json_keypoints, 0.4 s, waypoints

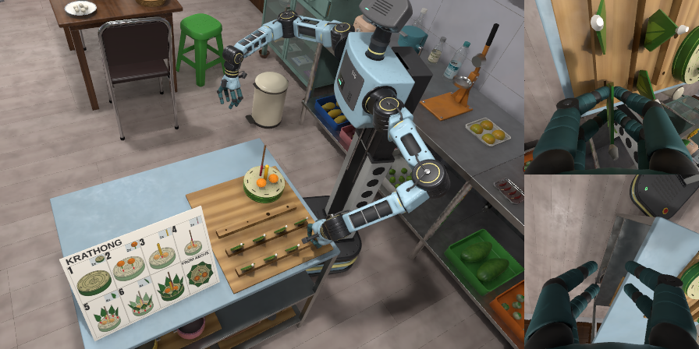R 516 -261 953, 5 17 -98, -59 80 11, 36, tips 19 -26 131, 19 26 131, -19 26 131, -19 -26 131. L 289 426 892, 0 -44 -90, 28 -86 43, 0, tips 19 8 131, 19 -9 131, -19 -7 130, -19 8 130. Base. Camera 749 1115 2076, -20 -63 -75, -98 18 11
{"right": {"points": [510.6, -281.4, 1070.8, 532.5, -283.6, 949.6, 499.7, -239.0, 955.7], "thumb": [18.6, -26.2, 131.3], "index": [18.6, 25.7, 130.8], "middle": [-18.6, 25.7, 130.9], "ring": [-18.6, -25.9, 130.9]}, "left": {"points": [289.2, 479.0, 999.4, 292.1, 417.1, 896.1, 286.5, 434.5, 887.5], "thumb": [18.8, 7.6, 130.9], "index": [18.6, -8.9, 130.7], "middle": [-18.6, -7.5, 130.4], "ring": [-18.6, 8.0, 130.2]}, "base": [0.0, 0.0, 0.000]}

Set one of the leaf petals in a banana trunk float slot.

{"right": {"points": [511.4, -281.9, 1070.7, 532.9, -283.6, 949.4, 499.5, -239.0, 955.8], "thumb": [18.6, -26.3, 130.5], "index": [18.6, 26.4, 130.7], "middle": [-18.6, 25.3, 130.9], "ring": [-18.6, -25.4, 131.1]}, "left": {"points": [322.4, 421.0, 1080.7, 335.3, 381.0, 967.9, 324.2, 396.9, 962.8], "thumb": [18.8, -9.4, 122.2], "index": [18.6, 15.4, 116.8], "middle": [-18.6, 15.7, 116.9], "ring": [-18.6, -13.9, 117.3]}, "base": [0.1, 0.4, -0.001]}
